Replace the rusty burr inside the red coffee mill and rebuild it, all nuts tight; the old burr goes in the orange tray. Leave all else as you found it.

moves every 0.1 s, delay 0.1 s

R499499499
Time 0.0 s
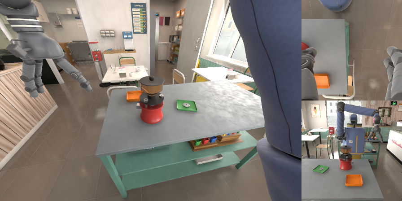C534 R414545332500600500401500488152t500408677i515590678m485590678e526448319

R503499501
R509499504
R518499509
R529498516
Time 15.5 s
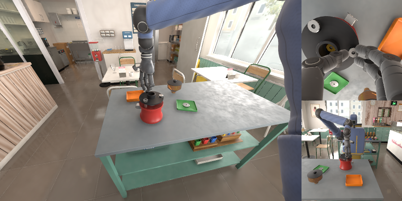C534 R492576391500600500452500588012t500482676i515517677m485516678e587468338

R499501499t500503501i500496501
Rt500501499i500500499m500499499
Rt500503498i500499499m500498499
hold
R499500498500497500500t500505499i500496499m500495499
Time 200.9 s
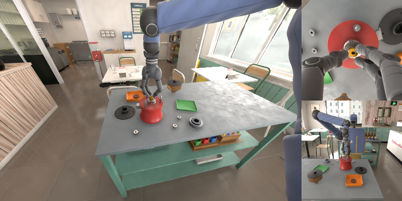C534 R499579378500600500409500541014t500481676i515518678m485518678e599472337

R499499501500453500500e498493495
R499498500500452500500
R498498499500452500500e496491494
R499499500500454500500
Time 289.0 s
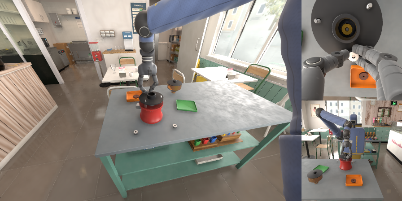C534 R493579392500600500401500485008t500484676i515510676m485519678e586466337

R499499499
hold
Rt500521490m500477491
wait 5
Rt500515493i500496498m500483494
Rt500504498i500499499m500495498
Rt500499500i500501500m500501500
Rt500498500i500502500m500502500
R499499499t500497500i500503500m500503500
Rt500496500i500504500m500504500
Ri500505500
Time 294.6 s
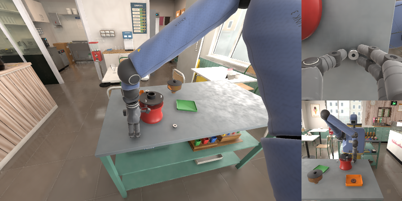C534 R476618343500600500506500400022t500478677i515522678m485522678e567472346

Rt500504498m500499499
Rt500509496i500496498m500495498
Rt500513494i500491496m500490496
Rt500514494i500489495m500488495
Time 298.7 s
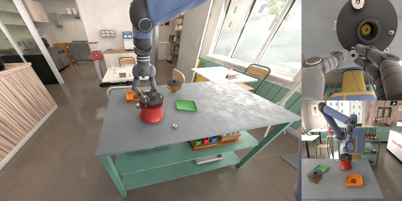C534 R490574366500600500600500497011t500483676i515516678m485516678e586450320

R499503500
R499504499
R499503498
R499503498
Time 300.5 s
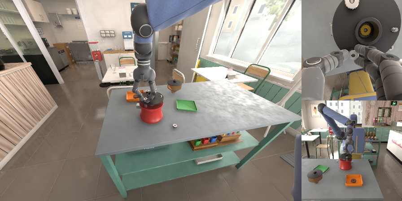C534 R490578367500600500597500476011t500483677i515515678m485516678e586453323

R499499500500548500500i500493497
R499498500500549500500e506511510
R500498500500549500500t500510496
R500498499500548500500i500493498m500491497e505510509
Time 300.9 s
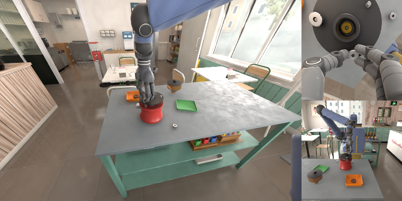C534 R490578367500600500562500422011t500482677i515516678m485517678e589457327

R500498499500547500500t500509497
R500498499500548500500e506510508
R500497498500548500500
R500497498500548500500
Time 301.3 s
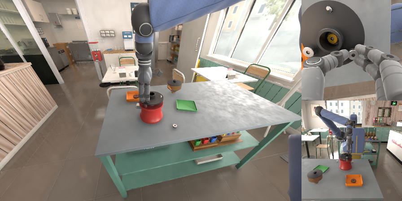C534 R490578367500600500493500400011t500483677i515516678m485517678e592462330

R500497498500548500500e505510508
R501498498499546500500m500494498
R501500497499547500500i500491496e505511508
R500501497499547500500
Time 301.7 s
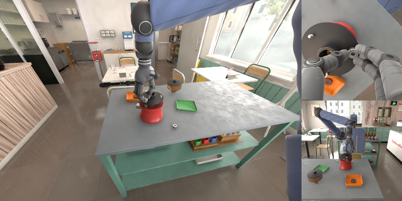C534 R491577367500600501422500437010t500483677i515517679m485514678e594466334

R499500497500546500500e504510507
R499500497500546500500
R499500496499546500500e504510507
R499500497499546500500e504508506
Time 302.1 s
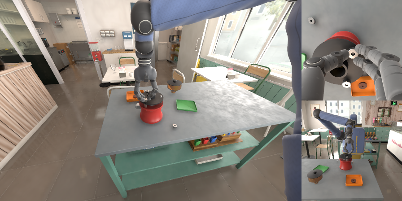C534 R491577367500600501400500495010t500483677i515516678m485514678e595469336

R499500497500546500500
R498500496500545500500e504510508
R498500497500546500500e503510507
R498500497500538500500
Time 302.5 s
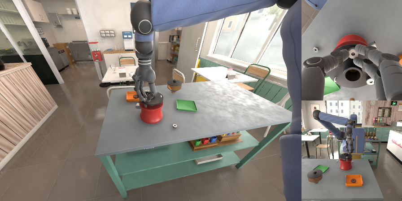C534 R491577366500600500426500568010t500483677i515516678m485515678e596473339

R498500497500523500500
R498500498500514500500
R498500498500510500500e502502501
R498500498500510500500
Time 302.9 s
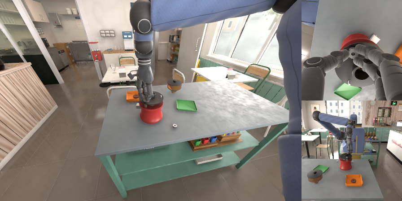C534 R491577366500600501454500589010t500483677i515516678m485515678e596475340

R498500498500509500500
R498500498500509501500
R499500498500510501500
R498500498500510500500
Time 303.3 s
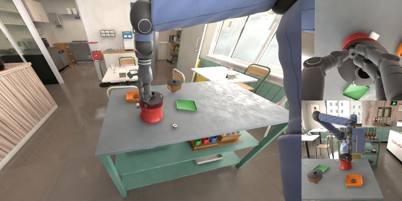C534 R491577366500600501468499595010t500483677i515516678m485515678e596475341

R497500498500507500500e502521515
R498499499500505500500t500506498i500494498m500497499e505536524
R499494499t500501499i500499500m500499499e503517511
R499489499t500499500i500503501m500501500e500491494
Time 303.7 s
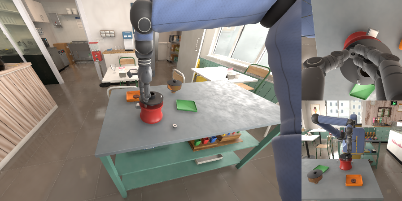C534 R490577366499600500479500598009t500483677i515515677m485515678e597483346

R499490498t500497500i500505501m500503500e500488492
Ri500504501
hold
Rm500502500
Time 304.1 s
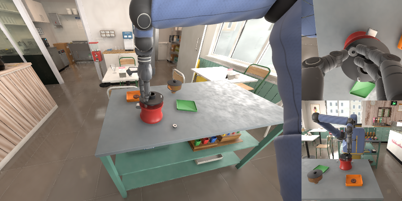C534 R491574366500600501479499598014t500481676i515518678m485517678e597480344

Rt500499500
hold
R498499498
hold
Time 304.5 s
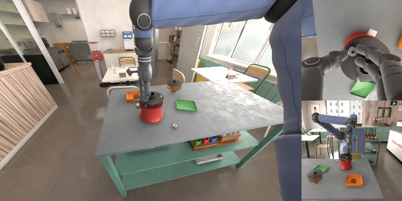C534 R490574366500600500479499598015t500480676i515518678m485518678e597480344

R499499498
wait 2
R499499499500497500500
R499499499500480500500
R500499499500462500500e501496496
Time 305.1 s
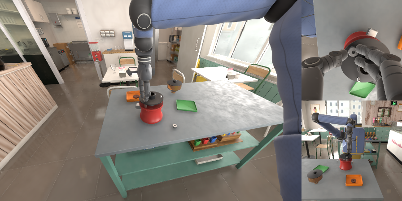C534 R490574365500600500478499598015t500480676i515518678m485518678e597480344

R500499500500454499500
R500498500500453499500
R500498500500452500500e501495496
R500499500500452500500
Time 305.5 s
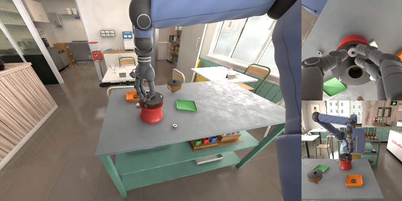C534 R491574366500600500423500563016t500480676i515518678m485518678e597478342

R500499500500452500500e501494495
R499499500500453500500
R498499500500453500500e500494495
R498499500501453500500t500501499i500498499
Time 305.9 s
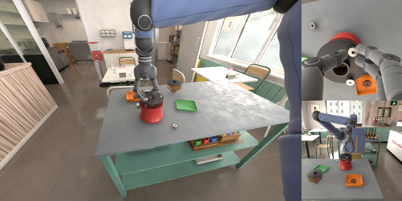C534 R491574366500600500400500496016t500480676i515518678m485518678e597475340

R499498500501453500500t500504499i500496499m500498500
R499498500500452500500t500501500i500499500m500499500e499493495
R498499500500453500500t500504499i500497499m500497499
R498499500500453500500t500498501i500502501m500500501e497493495
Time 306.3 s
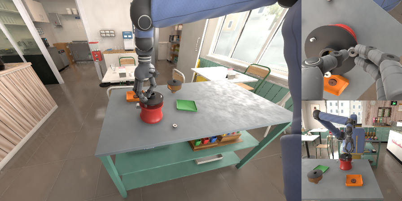C534 R491574367500600500429500430011t500483676i515516677m485517678e596471337

R498499499500454500500
R498498499501453500500t500498501m500501501
R498499499501452500500i500501500e497492494
R498499498500453500500
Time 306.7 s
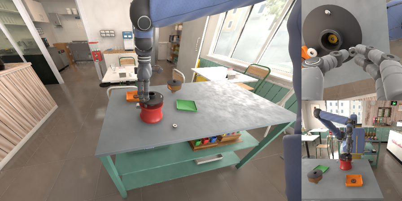C534 R490574367500600500494500400014t500481676i515517678m485517678e594468335

R498498498500453500500e497492494
R498499499501453500500
R498499498501453500500e497492494
R498499498500453500500
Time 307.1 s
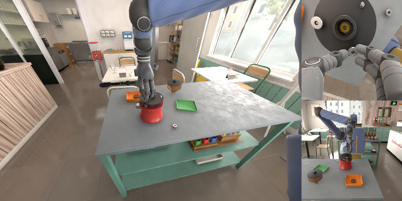C534 R490574367500600500562500422014t500481677i515517678m485517678e592464332

R498498498500453500500e497492492
R499499498500453500500
R499498497500453500500
R499498498500453500500e497491492
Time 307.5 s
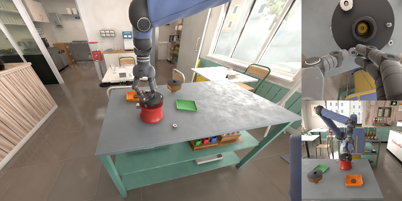C534 R489574367500600500599500483014t500481677i515517678m485517678e590459328

R499499498500453500500
R499499498501453500500
R500501498501458500500t500504500i500496500m500496500e498493493
R500506498500477500500t500503499i500498499m500497499
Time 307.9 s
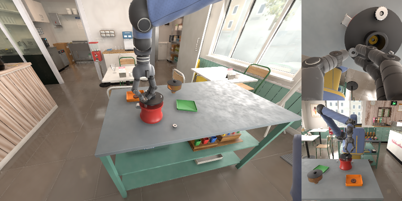C534 R489574366500600500589500545014t500481677i515517678m485517678e589455325

R499508498500494500500t500501500i500499500m500499500
R499505499t500501500i500499500m500498500
Rt500504498i500497499m500496499
hold
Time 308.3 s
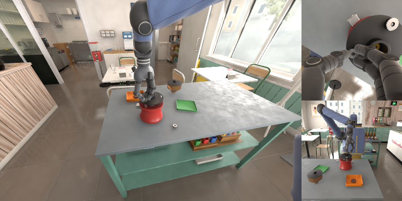C534 R490576366500600500572500569009t500484676i515515678m485514677e588455325

hold
R499502500500521501500t500503499
R498502500500542501500e507512511
R498502500499549500500i500499500
R499502500500550500500
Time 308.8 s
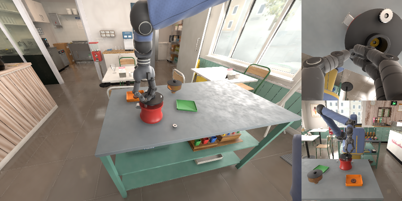C534 R490576367500600500589500545007t500484675i515513677m485514677e589457326

R499502500500549500500e507513511
R499502500500550500500
R499502500500550500500e506512510
R500502500500549500500
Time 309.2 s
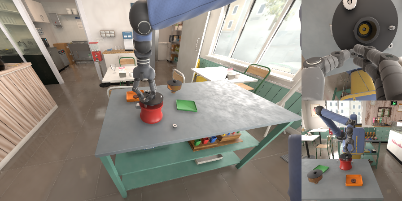C534 R490576367500600500598500481007t500485676i515513677m485514677e590461331

R500502499500549500500
R500502499500548500500e506512509
R500502499500548500500
R500502499500548500500e505511508
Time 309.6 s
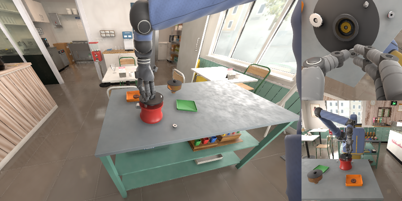C534 R490576367500600500553500415007t500485676i515513677m485514677e593465334

R500502499500547500500
R500502498500548500500
R500502498500547500500e504511508
R500502498500547499500
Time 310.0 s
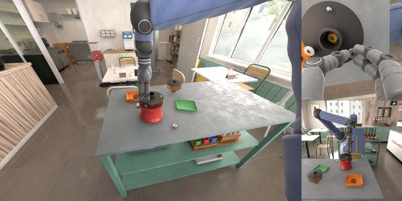C534 R490576367499600500483500401006t500484676i515513677m485513677e595470337

R500502498500547499500e503510508
R500502498500549500500
R500502497500548500500e505511507
R500502497500547500500
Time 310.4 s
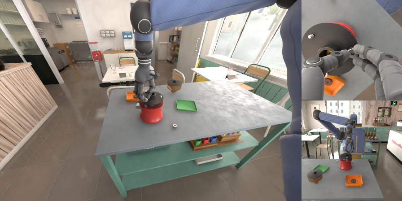C534 R491577367500600500423500437006t500484676i515513677m485513677e596473339

R500502497500548500500e503510507
R500502497499548500500
R499502497499547500500e500500500
R499502497500545500500e498492494
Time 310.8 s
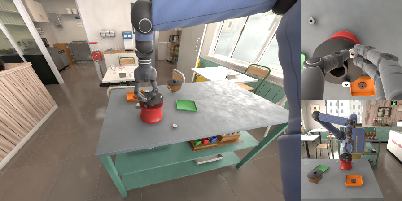C534 R491577366500600500400500503007t500484676i515513677m485514677e597476341

R499502496500545500500
R499502497499545500500e502508505
R499502498499547500500
R499498497500536500500t500501500m500498500e501504502
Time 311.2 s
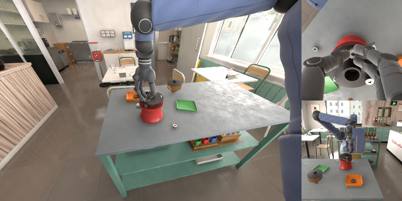C534 R491577366500600501419499559006t500485675i515513677m485515677e597475340

R499493498500516500500t500499500m500500501e500493495
R499492498t500498500i500501500m500501500e500492494
Rt500498500
R500498499t500498500i500503500
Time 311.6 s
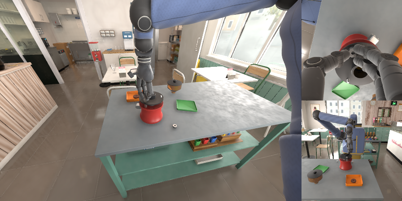C534 R490575365500600500449500586007t500484675i515513677m485515678e596473339

Rt500498501i500503501m500502500
Ri500503501
hold
R499499498500495500500i500502500
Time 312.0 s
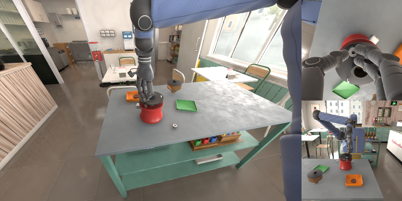C534 R491574366500600500449500586012t500482676i515516678m485517678e596473339

R499499499500478500500t500499500
R500499500500462500500e499494495
R500499500500455499500
R499498500501453500500
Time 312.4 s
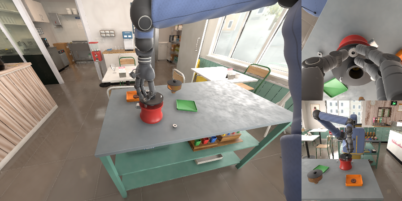C534 R491575366500600500425500566014t500481676i515517678m485517678e596471337

R499499500500453500500e500494495
R500499500500454500500
R499498500500453500500e498493494
R499499500500453500500
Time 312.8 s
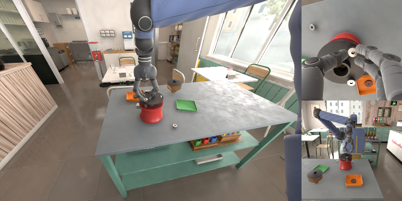C534 R491574366500600500400500499014t500481676i515518678m485517678e595468335

R498499500501454500500e497493494
R498499500501453500500
R498498500500453500500e496492494
R498499500500454500500
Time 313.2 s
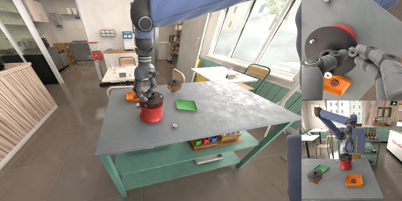C534 R491574367500600500426500433014t500481676i515518678m485517678e594464332

R498499499501453500500e496492494
R498499499501454500500
R498498499500453500500e496492493
R498499499500453500500
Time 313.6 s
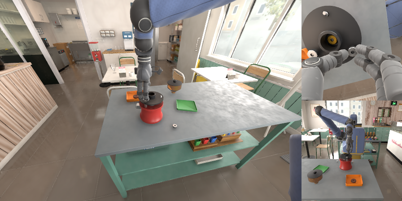C534 R490574367500600500488500401014t500481676i515518678m485517678e592460329

R498499499501453500500e495491493
R498499498501452500500
R498498498500452500500e495491492
R499499498500451500500
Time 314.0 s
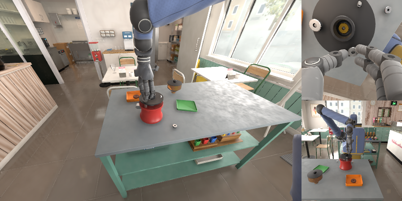C534 R490575367500600500558500418014t500481676i515518678m485517678e589456325

R498499498500452500500e495492491
R499499498501452500500
R499498497501451500500e495491490
R499498497500452500500
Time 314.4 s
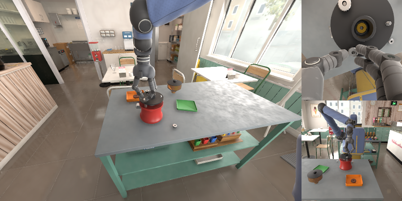C534 R489574367500600500596500471014t500481676i515518678m485517678e586451321

R499499498500451500500e493490491
R500499499500451500500
R499498498500451500500
R500499498500452500500t500502500i500498500m500498500e494492490
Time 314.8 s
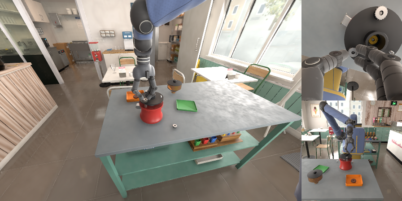C534 R490575366500600500585500552014t500481676i515518678m485517678e583446316

R500503498500468500500t500504500i500496500m500496500
R499508498500488500500t500504500i500496500e503508509
R499508499i500499500m500498500e506510513
Rt500505498i500497498m500496498
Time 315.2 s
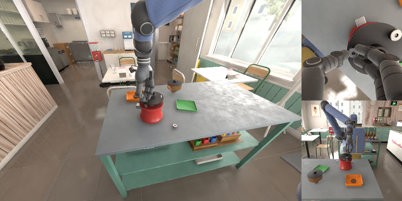C534 R490576366500600500552500585010t500483676i515516678m485515678e581445315

Rt500504498i500498499m500498499
hold
R499501499501502500500m500498500
R499501499500517500500
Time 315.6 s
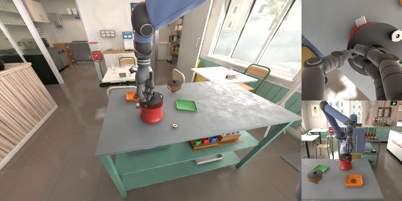C534 R490577366500600500551500586007t500485676i515514677m485514677e582446316

R498501500500536500500
R498501500500546500500e508512513
R499501500500548500500
R499501500500548500500e508512513
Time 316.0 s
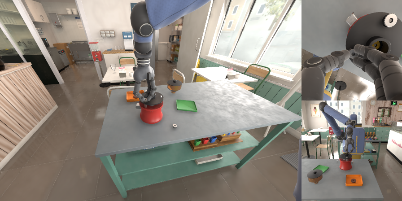C534 R490577366500600500584500555007t500485676i515514677m485514677e584449319

R499501500500549500500
R499501499500549500500e507512512
R499502499500549500500
R499501499500548500500e506512511
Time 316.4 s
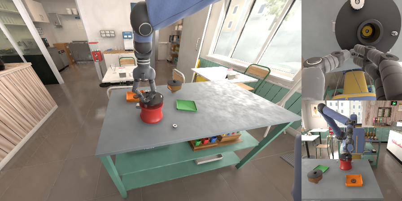C534 R490577367500600500599500485007t500485676i515514677m485514677e587453323

R500501499500548500500
R500501499500549500500e506512511
R500501499500549500500
R500501499500548500500
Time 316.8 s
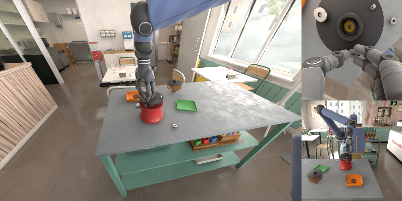C534 R490577367500600500570500429007t500485676i515514677m485514677e589458327

R500501499500548500500e505512510
R500501498500548500500
R500501498500548500500e505511509
R500501498499548500500
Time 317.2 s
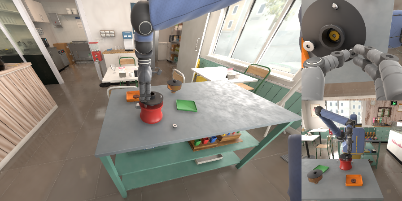C534 R490577367500600500505500400007t500485676i515513677m485514678e592462331

R500501498499548500500e504511509
R500501497500549500500
R500501497500548499500
R500501497500548500500e503511508
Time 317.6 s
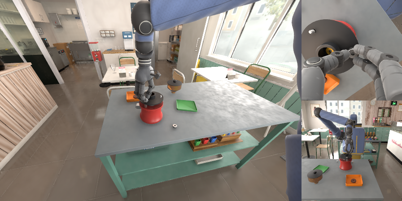C534 R491577367499600500430500428007t500484676i515513677m485514678e594466334

R499501497500548500500
R499501497500548500500e503510507
R499501497499548500500
R499501496499549500500e503510507
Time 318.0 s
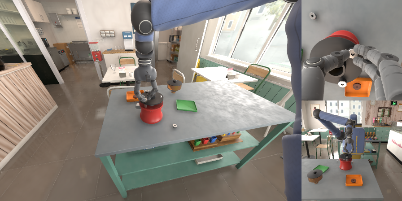C534 R491577367500600500401500483007t500484676i515513677m485514678e595470337

R499501497500549500500e502509507
R498501496500548500500
R498501497500548500500e502511508
R498501497500548500500
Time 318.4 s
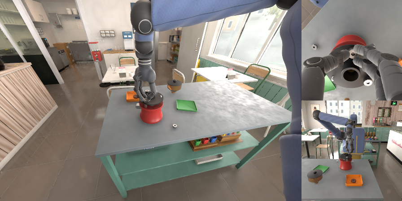C534 R491577366500600500421499562007t500485676i515513677m485514678e596474339

R498501497499547500500t500502499i500500501m500497499e501509506
R498496498499530500500t500501500i500499500m500499500
R499491498500511500500t500499500i500501500m500501500e500492494
R499492498t500497500e500491493
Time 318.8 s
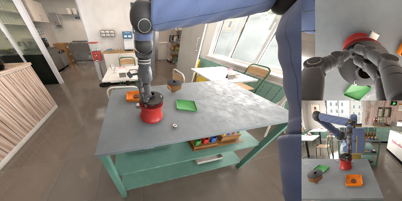C534 R490576365500600500471500596006t500486675i515514677m485514678e596475341

Ri500502500m500502500
Rt500497501i500503500m500502500
Ri500503501m500502500
hold
